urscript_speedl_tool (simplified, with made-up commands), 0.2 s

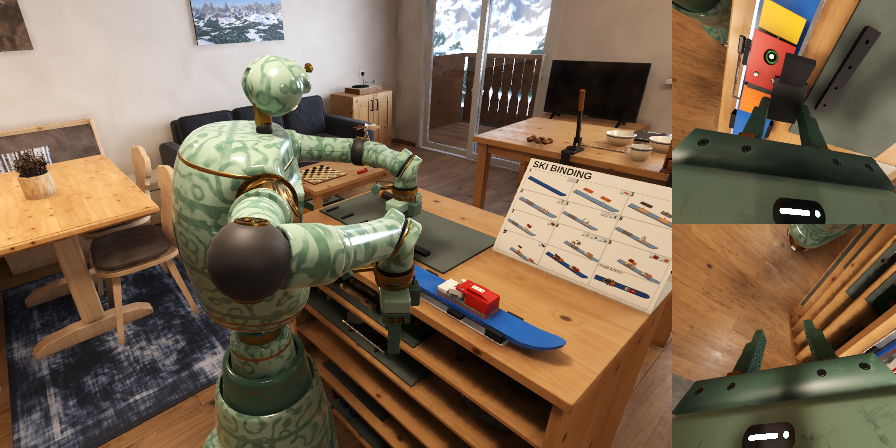R 83 524 591, 0 100 0, 3 0 100, 54. L 169 551 1028, 0 100 0, 68 0 73, 39. Base. Camera 653, -2 44 90, 100 4 0

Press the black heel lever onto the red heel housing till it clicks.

right: speedl(in_tool([0.000, 0.000, 0.000, 0.00, 0.00, 0.00]), a=5)
right: rq_move(130)
left: speedl(in_tool([0.043, -0.056, 0.004, 0.00, 0.02, 0.51]), a=5)
left: rq_move(187)
set_base([0.000, 0.000, 0.00])
